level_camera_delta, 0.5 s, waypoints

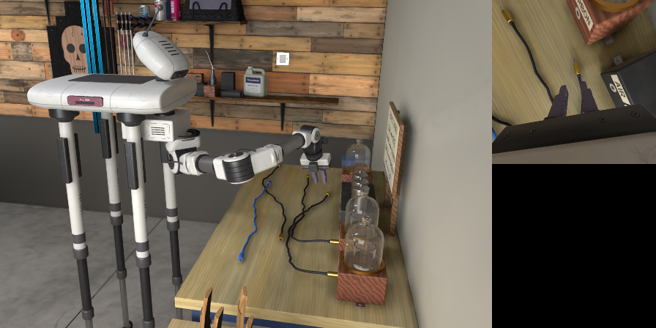R 301 647 1713, 28 92 28, 89 -14 -43, 24. Base. Camera 728, 0 32 95, 100 -1 0

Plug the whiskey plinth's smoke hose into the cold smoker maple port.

R524520517500499500500 B500500500
